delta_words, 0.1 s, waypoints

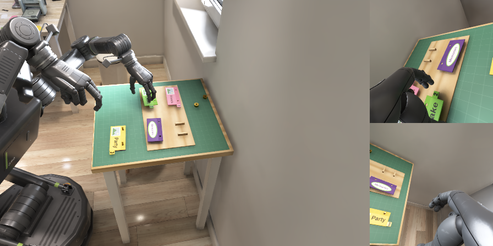R -268 500 575, 0 100 0, 99 0 -17, 74, tips 15 2 124, 23 92 126, 7 91 125, -10 41 66, -21 39 60. L -145 708 881, 2 100 -1, -86 2 52, 75, tips 15 -2 124, 24 -92 126, 7 -92 126, -10 -40 66, -21 -39 59. Base. Camera 1563, 4 70 71, 100 -6 0

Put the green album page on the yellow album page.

R right 0 tipaway 0 open 1t500500500i500500500m500500500r500500500l500500500 L right 11 up 1 away 25 ccw 19t500500500i500500500m500500500r500500500l499500499 B500500500
